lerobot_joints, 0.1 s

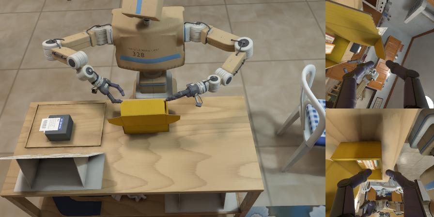R joints 117 48 -94 109 -57 31 -10, 405 -143 966, 5 63 -77, -100 6 -1, 32, tips 0 -27 146, 0 22 146. L joints 108 55 -114 104 17 19 -54, 514 113 1086, 39 -92 4, 44 22 87, 27, tips 0 22 146, 0 -21 146. Torso joints 370. Base. Camera 1354 117 2163, -59 -3 -81, 1 100 -4
{"right_j1.pos": 117.0, "right_j2.pos": 48.5, "right_j3.pos": -93.6, "right_j4.pos": 108.8, "right_j5.pos": -57.1, "right_j6.pos": 31.4, "right_j7.pos": -10.0, "right_grip.pos": 26, "right_thumb_x.pos": 0.0, "right_thumb_y.pos": -27.1, "right_thumb_z.pos": 145.9, "right_index_x.pos": 0.0, "right_index_y.pos": 21.9, "right_index_z.pos": 146.3, "left_j1.pos": 108.4, "left_j2.pos": 55.0, "left_j3.pos": -113.7, "left_j4.pos": 104.2, "left_j5.pos": 17.3, "left_j6.pos": 18.9, "left_j7.pos": -54.4, "left_grip.pos": 21, "left_thumb_x.pos": 0.0, "left_thumb_y.pos": 22.3, "left_thumb_z.pos": 146.3, "left_index_x.pos": 0.0, "left_index_y.pos": -21.4, "left_index_z.pos": 146.5, "t1.pos": 369.6, "forward.pos": 0.0, "left.pos": 0.0, "turn_left.pos": 0.0}

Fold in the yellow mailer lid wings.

{"right_j1.pos": 114.9, "right_j2.pos": 56.3, "right_j3.pos": -92.8, "right_j4.pos": 102.5, "right_j5.pos": -54.8, "right_j6.pos": 37.4, "right_j7.pos": -16.4, "right_grip.pos": 16, "right_thumb_x.pos": 0.0, "right_thumb_y.pos": -23.1, "right_thumb_z.pos": 145.9, "right_index_x.pos": 0.0, "right_index_y.pos": 21.8, "right_index_z.pos": 147.3, "left_j1.pos": 110.7, "left_j2.pos": 59.6, "left_j3.pos": -113.4, "left_j4.pos": 102.6, "left_j5.pos": 10.8, "left_j6.pos": 25.7, "left_j7.pos": -44.7, "left_grip.pos": 22, "left_thumb_x.pos": 0.0, "left_thumb_y.pos": 22.1, "left_thumb_z.pos": 146.4, "left_index_x.pos": 0.0, "left_index_y.pos": -21.7, "left_index_z.pos": 146.6, "t1.pos": 369.6, "forward.pos": 0.0, "left.pos": 0.1, "turn_left.pos": 0.0}
